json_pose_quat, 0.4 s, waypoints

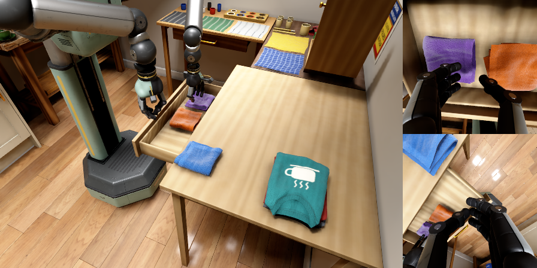R 482 -234 942, -1 0 -100, -71 -71 0, 0, tips 0 -8 144, 23 3 146, 0 6 148, -23 2 146. L 485 133 772, 0 7 -100, -6 -100 -7, 35, tips 0 27 145, 23 -25 147, 0 -26 147, -23 -25 146. Base. Camera 905 -811 1508, -27 66 -70, 92 38 1
{"right": {"position": [0.482, -0.234, 0.942], "rotation": [0.000, -0.924, 0.382, 0.004], "gripper": 0.000, "thumb": [0.000, -0.008, 0.144], "index": [0.023, 0.003, 0.146], "middle": [0.000, 0.006, 0.148], "ring": [-0.023, 0.002, 0.146]}, "left": {"position": [0.485, 0.133, 0.772], "rotation": [0.037, -0.999, 0.028, 0.000], "gripper": 0.035, "thumb": [0.000, 0.027, 0.145], "index": [0.023, -0.025, 0.147], "middle": [0.000, -0.026, 0.147], "ring": [-0.023, -0.025, 0.146]}, "base": [0.000, 0.000, 0.000]}

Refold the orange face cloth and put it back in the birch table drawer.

{"right": {"rotation": [0.002, -0.925, 0.379, 0.002], "thumb": [0.000, -0.006, 0.145], "index": [0.023, 0.002, 0.146], "middle": [0.000, 0.002, 0.146], "ring": [-0.023, 0.003, 0.146]}, "left": {"position": [0.496, 0.116, 0.817], "rotation": [-0.003, -1.000, 0.008, 0.004], "thumb": [0.000, 0.027, 0.144], "index": [0.023, -0.025, 0.146], "middle": [0.000, -0.025, 0.147], "ring": [-0.023, -0.024, 0.146]}, "base": [-0.001, 0.001, 0.000]}
